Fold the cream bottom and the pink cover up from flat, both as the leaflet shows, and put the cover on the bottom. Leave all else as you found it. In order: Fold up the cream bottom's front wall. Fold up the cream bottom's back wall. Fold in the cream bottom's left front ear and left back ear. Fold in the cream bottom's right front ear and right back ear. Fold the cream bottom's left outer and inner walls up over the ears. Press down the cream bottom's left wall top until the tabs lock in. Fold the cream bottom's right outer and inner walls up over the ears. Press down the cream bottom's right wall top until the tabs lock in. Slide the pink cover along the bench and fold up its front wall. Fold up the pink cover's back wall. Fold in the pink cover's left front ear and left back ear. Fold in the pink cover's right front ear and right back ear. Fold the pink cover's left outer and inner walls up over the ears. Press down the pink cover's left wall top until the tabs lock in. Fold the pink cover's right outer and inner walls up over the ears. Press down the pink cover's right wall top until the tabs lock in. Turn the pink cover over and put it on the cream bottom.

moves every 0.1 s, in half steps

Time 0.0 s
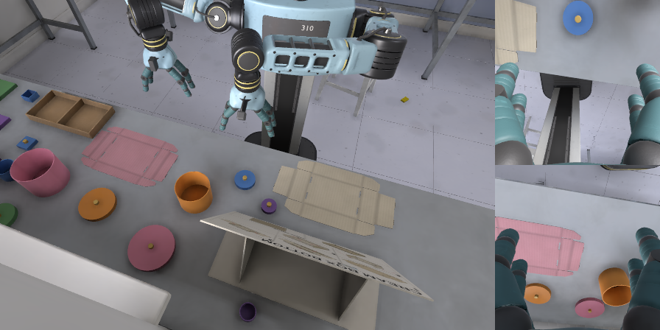C556 R439644417500600500598500482111t519434631i519566631m481566631r481434631e413603488 L498645380500600500402500517112t519566631i519434631m481434631r481566631e573601393

R501498503 L504498501
Lt500502499i500498499m500498499r500502499
Lt500510495i500490495m500490495r500510495
L501500503t500520489i500480489m500480489r500520489
Lt500524484i500476484m500476484r500524484
Lt500518487i500480486m500480486r500520486
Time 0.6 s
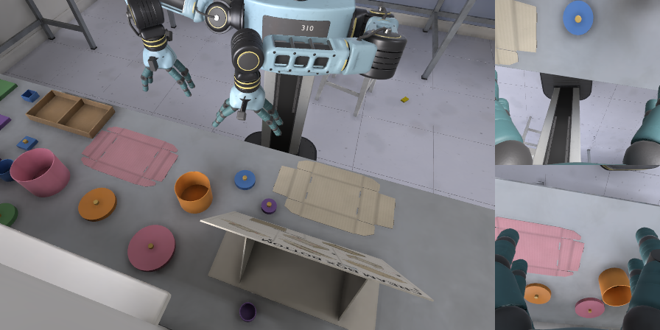C556 R439644417500600500598500482111t519434631i519566631m481566631r481434631e413603488 L498645380500600500402500518112t519588618i519414620m481414620r481586620e573601393

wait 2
Lt500501499
hold
Rt500498499i500503499m500503499r500497499
Rt500490495i500511495m500511495r500489495
Rt500480489i500520489m500520489r500480489
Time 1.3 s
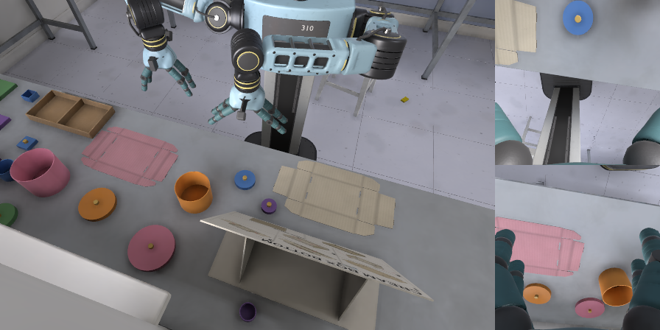C556 R439644417500600500598500482111t519428628i519572629m481572629r481428629e413603488 L498646380500600500402500518112t519595613i519405613m481405613r481595613e573601393

Rt500476484i500524484m500524484r500476484
Rt500482487i500519486m500519486r500481486
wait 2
Rt500499499
hold
R504494501i500501499m500501499r500499499 L504492501
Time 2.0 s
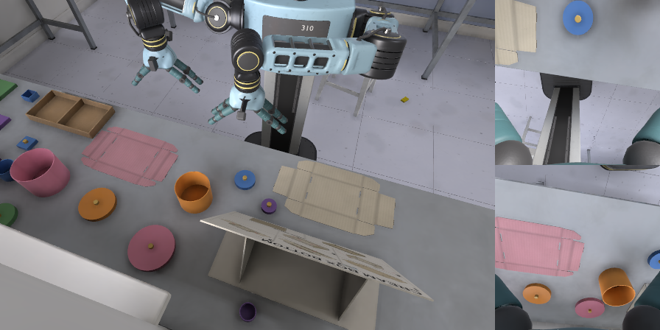C556 R439644417500600500598500482111t519406613i519594613m481594613r481406613e413603488 L498646380500600500402500518112t519595613i519405613m481405613r481595613e573601393

R504480501e501482498 L504478501e497482501
R504460501e501464498 L504460501e497466501
R503444503e501450498 L503446503e497450501
R503442503e500444500 L503442503e497446501
R501452503e498448499 L501452503e498448499
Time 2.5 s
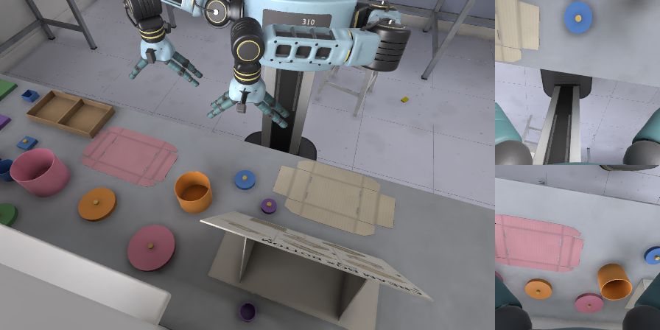C556 R439637417500600500598500482111t519406613i519594613m481594613r481406613e413597488 L498639380500600500402500517112t519595613i519405613m481405613r481595613e573595393

R502470501 L502470501
L502486501
hold
hold
hold
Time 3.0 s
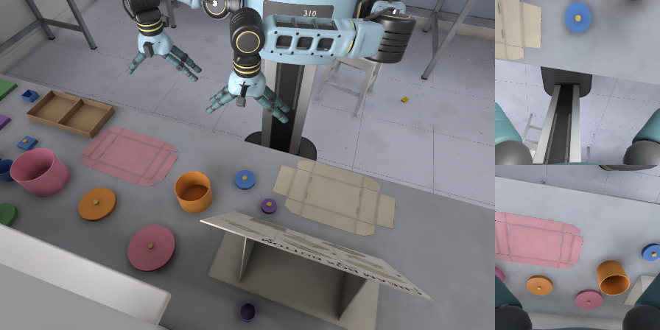C556 R439634417500600500598500482111t519406613i519594613m481594613r481406613e413592488 L498635380500600500402500518112t519595613i519405613m481405613r481595613e573590393

B500501499
B500507493
B499519483
B499533471
R512494502 B499545460
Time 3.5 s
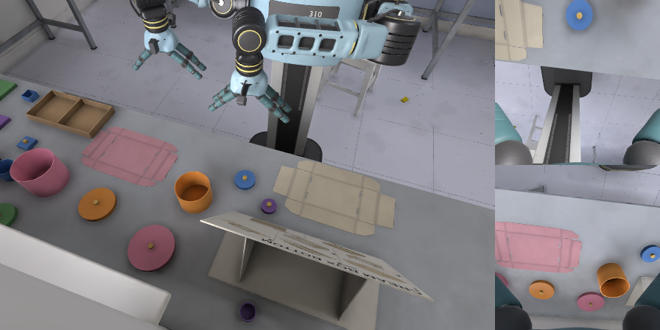C556 R444634422501600500597499476111t519406613i519594613m481594613r481406613e420592492 L501635381501600500403500523112t519595613i519405613m481405613r481595613e577590390

B500554452
B500561446
B500565442
B500566440
B501565441
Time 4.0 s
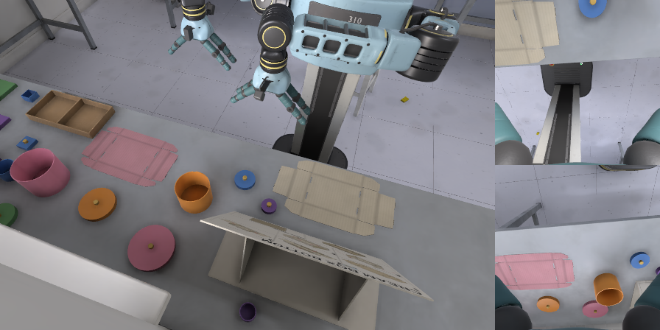C556 R464634434500600500591500459111t519406613i519594613m481594613r481406613e455592508 L512635383500600500409500541112t519595613i519405613m481405613r481595613e588590378

B501561445
B500554452
B499544461
B499532471
B500519482
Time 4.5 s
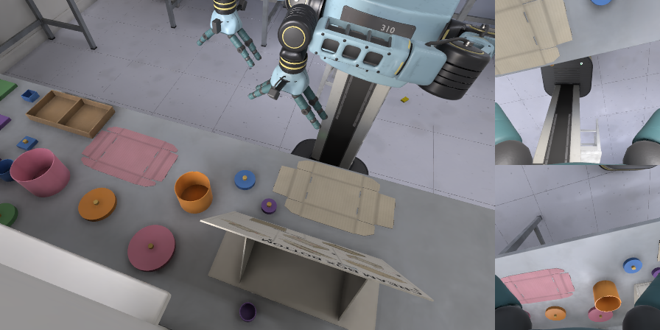C556 R484633441500600500583500444111t519406613i519594613m481594613r481406613e486592516 L523635383500600500417500555112t519595613i519405613m481405613r481595613e596590366

hold
hold
hold
hold
hold
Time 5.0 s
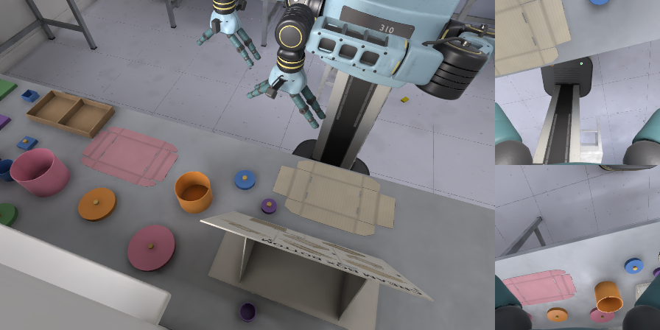C556 R483634441501600500583500444111t519406613i519594613m481594613r481406613e488592516 L522635383500600500417500556112t519595613i519405613m481405613r481595613e596590365

hold
hold
hold
R502500484491494507500t500502502i500497502m500497502r500503502 L521514488500498500500t500497502i500503502m500503502r500497502
R505502463480486514500t500513509i500487509m500487509r500513509 L544528473500494500500t500486509i500514509m500514509r500486509
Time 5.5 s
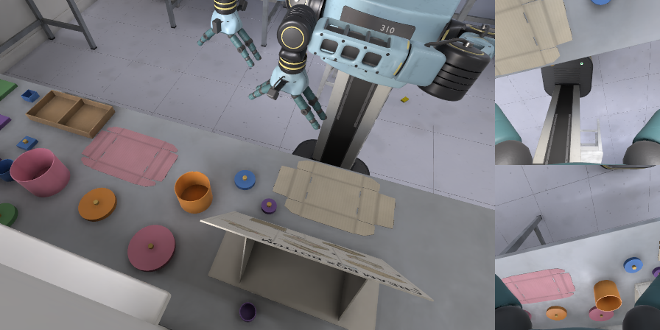C556 R483634440499600498583500445111t519407614i519593614m481593614r481407614e488592516 L523636383500600500417500556112t519592615i519407614m481407614r481593614e597590364

R508504435469476523500t500513508i500487508m500487508r500513508 L572548453500492500500t500487508
R509506416460468530500t500511506i500487508m500487508r500513508 L590560439500490500500t500487508i500512507m500512507r500488507
R506506405454464534500t500510506i500488507m500488507r500512507 L601570432500488500500t500499500i500502501m500502501r500498501
R505506398451462536500t500511508i500488508m500488508r500512508 L606574429500486500500t500495502i500506503m500506503r500494503
R505506398449462537500t500512507i500488507m500488507r500512507 L608576428500486500500t500496503i500506504m500506504r500494504
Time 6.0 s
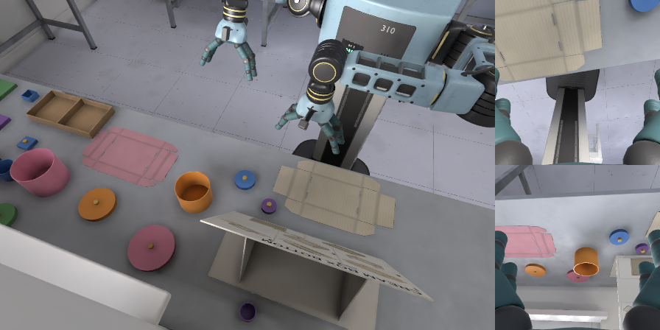C556 R484635423483594471593506463111t519427627i519573627m481573627r481427627e486597515 L540648370499600500413499549112t519578623i519421623m481421623r481579623e613595352

R505506396449460537500t500513505i500489506m500489506r500511506e486534493 L610576429501486498500t500496503i500507504m500507504r500493504
R507506396448460539500t500514502i500489503m500489503r500511503e491520490 L610578429501488498500t500491505i500515507m500515507r500485507
R505508396448460539500t500512501i500490502m500490502r500510502e493512491 L610578429501488498500t500499501i500503502m500503502r500497502
R506508394448460539500t500513500i500487500m500487500r500513500e488518487 L610576429501488498500t500493503i500511504m500511504r500490504
R505508396447460536500t500513500i500488500m500488500r500512500e488514481 L608578428501486498500t500503499i500494498m500494498r500506498
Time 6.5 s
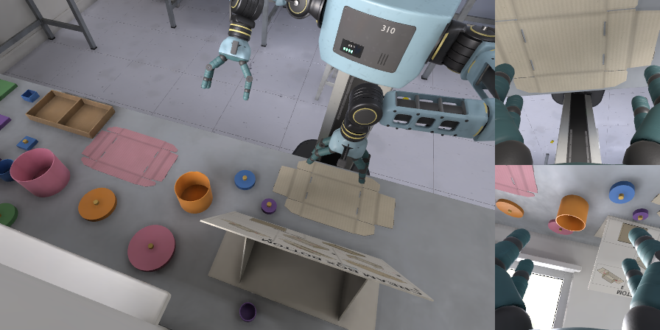C556 R483637405474576440596519482097t519445631i519559631m481559631r481441631e484600513 L559662358499600500409499542112t519572627i519431628m481431628r481569628e634603345

R505508396447460536500t500512500i500489500m500489500r500511500e486498474 L606578429500486500500
R503508397446460538500t500512500i500488500m500488500r500512500e485484465 L598580433498488499500i500493497m500493497
R505510396448460539500t500512500i500488500m500488500r500512500e478484448 L583586447498490499500
R508512399451458538500t500512500i500488500m500488500r500512500 L563590461r500501499
R509514408456462533500t500505500i500488500m500488500r500512500 L538586477500496500500
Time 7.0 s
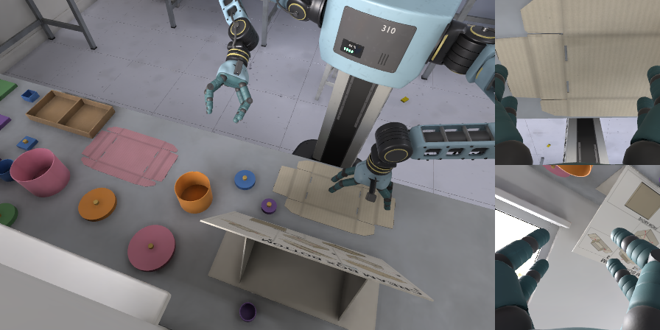C556 R483638382478541412591542497056t519467631i519539631m481539631r481461631e480598505 L577679345500600500406500535112t519575626i519425626m481425626r481575626e652610345

R510514425463466527500t500505500i500489500m500489500r500511500 L521576488
R509510452475476517500t500505499i500494499m500494499r500506499 L510550497
Rt500503500i500496500m500496500r500504500
R505502493492494504500t500505500i500492499m500492499r500508499
Rt500499500i500499500m500499500r500501500 L501502503
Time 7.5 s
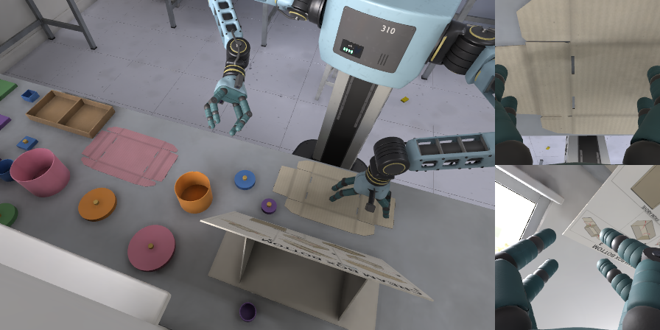C556 R484639373486527405587550502040t519472631i519528631m481528631r481472631e477602498 L578687344500600500406500534112t519575626i519425626m481425626r481575626e653613345

hold
Rt500498500
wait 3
R503496503
L501498503
R503496503
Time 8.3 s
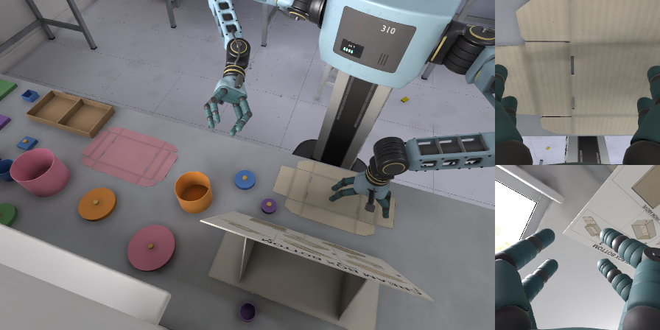C556 R484639373486526404586550501043t519470631i519530631m481530631r481470631e477602498 L578688344500600500406500534112t519575626i519425626m481425626r481575626e653613345

hold
L502498501
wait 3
R498498506498500499500
R494496511497500497500
R489496519493498491500e506512524
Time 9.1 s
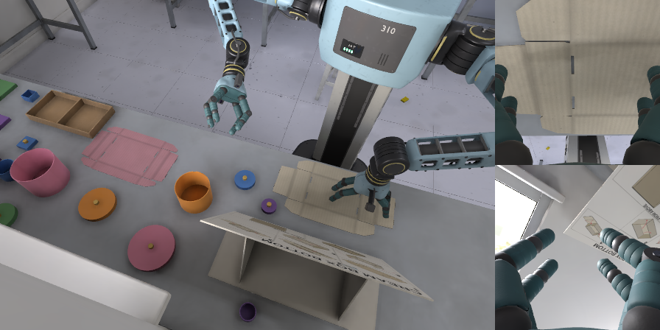C556 R484639374486526404587550501043t519470631i519530631m481530631r481470631e477603499 L578687344500600500406500534112t519575626i519425626m481425626r481575626e653613345

R484496528491496484500e511518536
R485498535488494479500e515530548
R492502542487490472500e520548556
R508512543487486466500e522568557
R530524540488478457500
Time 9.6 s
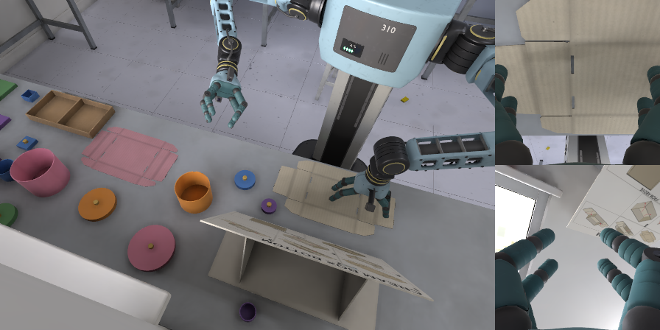C556 R481639380494520402593537502044t519470631i519530631m481530631r481470631e480609508 L578687344499600500406499534112t519575626i519425626m481425626r481575626e653613345

R561536532490470450500e519570536 Le496496499
R598546522494458445500e530622523
R647546505497446442500e529638497
R704560492505430438500e529666466
R761570482520412443500e527674423
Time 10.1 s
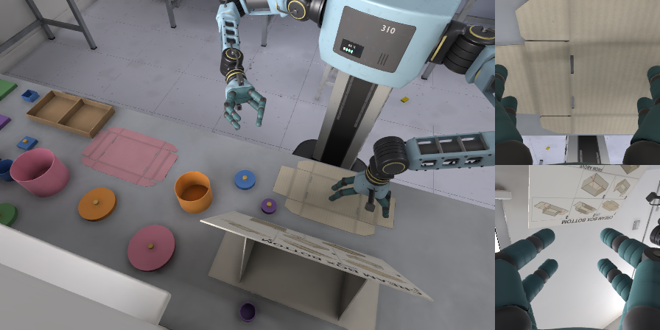C556 R498645384523511403597505524044t519470631i519530631m481530631r481470631e485630513 L578687344500600500406500534112t519575626i519425626m481425626r481575626e653613345

R796566480532402458500e521656382
R811556490541398481500e516628347
R815554510547396504500e514596318
R802562535551400531500
R770578558551408559500
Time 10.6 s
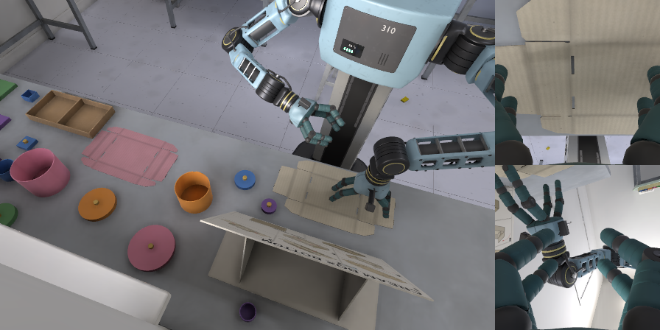C556 R563659384581528448558478578044t519470631i519530631m481530631r481470631e489655486 L578687344500600500406500534112t519575626i519425626m481425626r481575626e653613345

R721594572544424586500e520490278
R659608573535442606500e524456284
R593616561518462621500e530426296
R533612539502480626500e540408317 L501498503
R485598514484494624500e546398340
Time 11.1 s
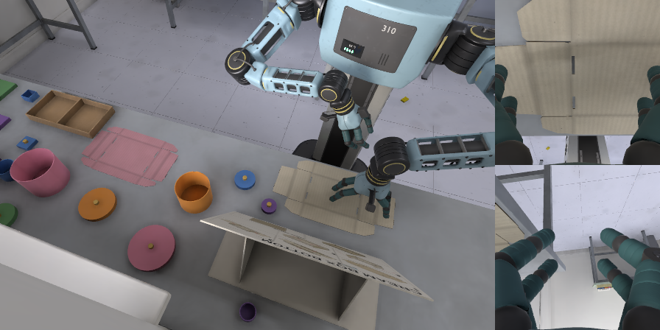C556 R589681396552584482539495592044t519470631i519530631m481530631r481470631e494649447 L579687344500600500406500534112t519575626i519425626m481425626r481575626e653613345

R450574491468504614500e550394365
R433550474457510602500e552398389
R425526465452510587500e550404412
R431508463452510570500e549418433
R440496466457508555500e539430450
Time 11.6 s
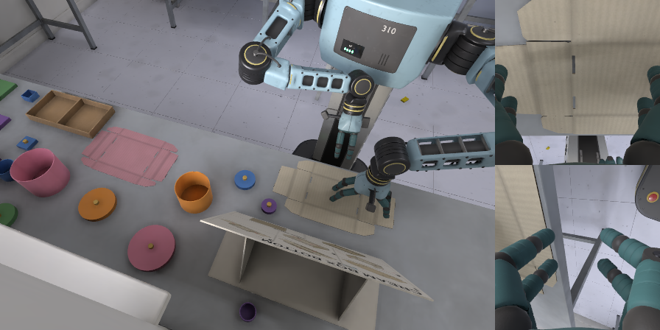C556 R575690390494590457533543584044t519470631i519530631m481530631r481470631e503630425 L579687344500600500406499534112t519575626i519425626m481425626r481575626e653613345

R456490474465506539500e531452466
R472490484477504524500e520468480
R486494491
R494498498
hold
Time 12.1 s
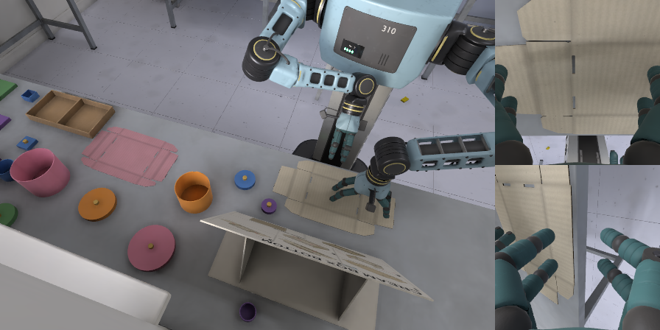C556 R570688387481582446528557577044t519470631i519530631m481530631r481470631e507624421 L579688344499600500406499534112t519575626i519425626m481425626r481575626e653613345

hold
hold
hold
hold
R497500503
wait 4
R500506500 L499514504
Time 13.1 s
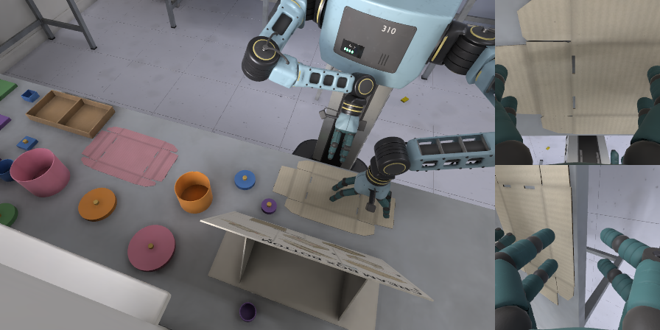C556 R570688387481582446528557577044t519470631i519530631m481530631r481470631e507624421 L579688344499600500406499534112t519575626i519425626m481425626r481575626e653613345

R498512495 L497530503499498497500
R497520490 L497540503
R495526485 L499542504
R495530483 L499536504
R495532483 L501528503
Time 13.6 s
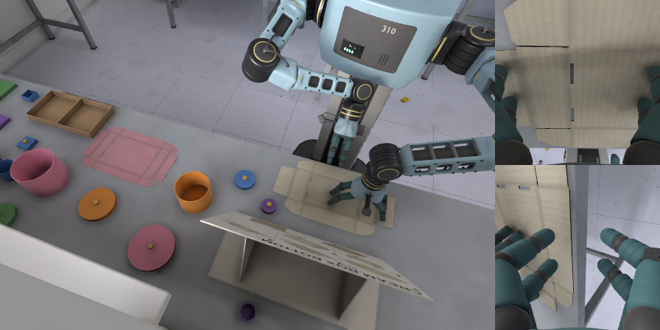C556 R569692385481582446528557577044t519470631i519530631m481530631r481470631e507625421 L578694344501600500406501534112t519575626i519425626m481425626r481575626e651616345

R495528485 L507518509
R496524488 L518514515
R495516490 L534514529
L552512540
L559512544r500498501
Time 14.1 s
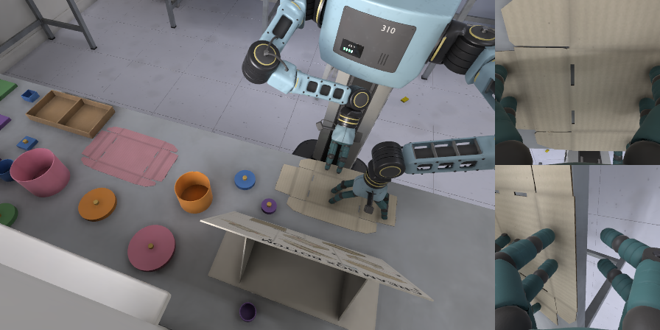C556 R568697382481582446528557577044t519470631i519530631m481530631r481470631e508627421 L581695347500600499406500534112t519576625i519425626m481425626r481577625e654616345

R502500501 L554512538t500498501
L539512529r500497502
Lt499497501
Lr500496502
Lr500496502
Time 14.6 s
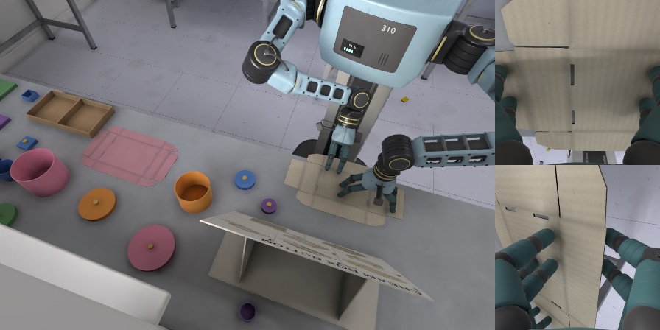C556 R568697382481582446528557577044t519470631i519530631m481530631r481470631e508627421 L588695351500600499406500534112t519576625i519425626m481425626r481577625e660616347

Li500501501
Lt500495502i500507503m500506503r500491504
Lt500491504i500514505m500513505r500485506
Lt500487505i500520507m500519507r500479508
Lt500486506i500522508m500522508r500476509
Lt500486505i500523507m500523507r500475508
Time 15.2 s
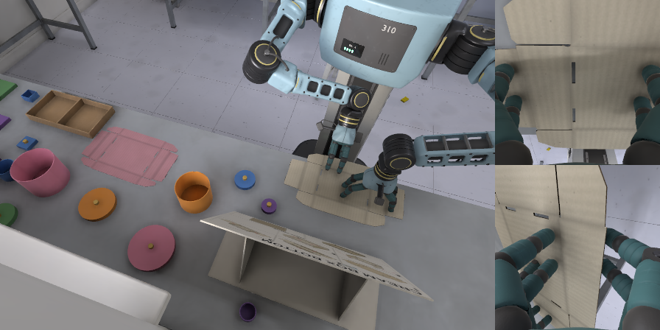C556 R569697382481582446528557577044t519470631i519530631m481530631r481470631e508627421 L588694351500600499406500534112t519569628i519432629m481431628r481570628e661616347

R501500498 Lt500488504i500520506
Lt500495502i500511504m500511504r500487504
Lt500500501i500504502m500505502r500494503
L504520501t500502500i500501501m500501501r500497502
Lt500503499i500499500m500499500r500500501
Lt500504499i500497499m500497499r500501500
R499494502 Lt500505498i500496498m500496499r500502499
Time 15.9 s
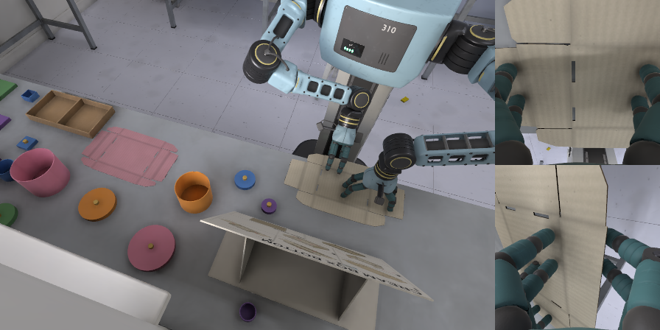C556 R569697382481582446528557577044t519470631i519530631m481530631r481470631e508627421 L588694351500600499406500534112t519568629i519433629m481433629r481569629e661616347

R499486504 Li500495498m500495498r500503498
R498474506 Lt500503498i500495498
R499462504 Lt500502499i500495498m500495498r500504498
R498454499 Lt500502499
R498448493501500503500 L504518501500498500500i500495498
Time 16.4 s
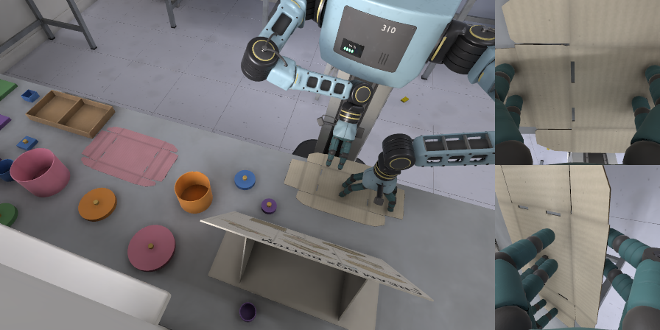C556 R568691383481582446528557577044t519470631i519531631m481531631r481470631e506625421 L588694351500600500406500534112t519573626i519431628m481430628r481570628e660616347

R495448485i500499500m500499500 Lm500496498r500504499
R493450478
R490456473500500500500m500498500
R489462466i500497500m500497500 Lt500500501i500499500m500498500r500502500
R486470461 Lt500499501i500501500m500500501r500501500
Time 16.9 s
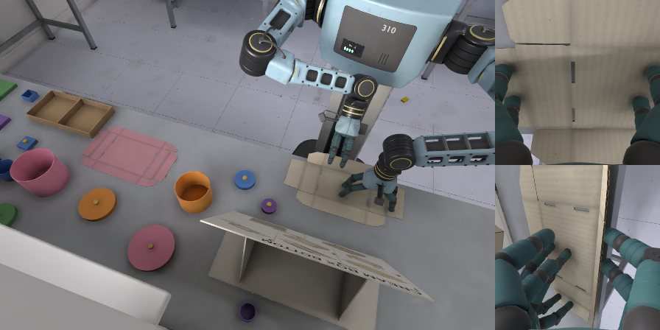C556 R567682378480582446528557577046t519470631i519532631m481532631r481470631e505621422 L588694351500600500406500533112t519574627i519429628m481429628r481570628e661616347

R484480456i500496500m500496500
R484490454 Li500499500
R483498452i500496499m500496499e500492500 Lm500499499r500502499
R484506454i500496499m500496499e501490498 Lt499500500i500498500r500503499
R485514459i500496499m500496499e501498498 Li500498499m500498499e496502501
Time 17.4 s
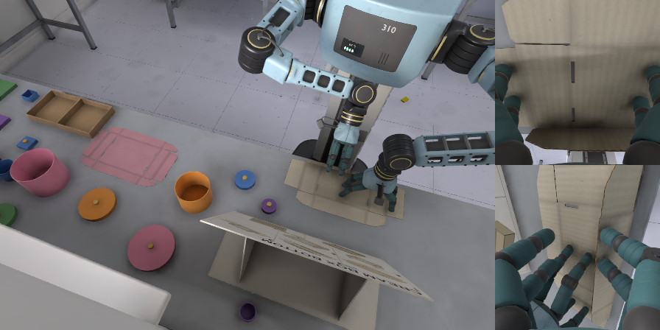C556 R564681370480582446528557577044t519470631i519530631m481530631r481470631e504618422 L588694351500600500406500533112t519574627i519429628m481429627r481570628e660616347

R487518466
R489520473m500497500
R492518480i500499500
R495514485i500500501 Lt500501499i500498499r500504498
R496508492i500501500 Lm500498499
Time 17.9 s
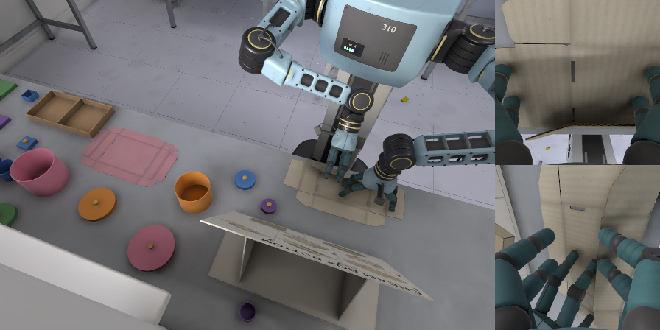C556 R562683366481582447528557578041t519470631i519528631m481530631r481470631e504619422 L588694352500600500406500533112t518574626i519428627m481428627r481570628e660615347

R501496503
R507486522i500502500 L502512501
R514482543i500502501 L501504503t500497502i500503502m500503502r500498502
R523488559507500498500 L501494503t500494503i500508503m500508503r500493503
R530502566519500494500 L501484503t500493503i500509504m500508504r500492504
